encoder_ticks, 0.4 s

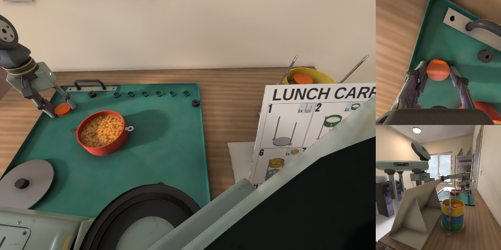R joints -59 101 82 90 79 98 156, 757 122 23, 1 0 -100, -14 -99 0, 51. Torso joints 618. Base. Head -33 55. Camera 217 -39 436, 48 -31 -82, -54 -84 0
1378,3197,2976,3069,2947,3164,3821,51,618,0,0,2048,1673,2673

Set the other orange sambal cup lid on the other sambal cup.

1383,3241,2930,3076,2900,3205,3801,48,618,0,0,2048,1673,2673
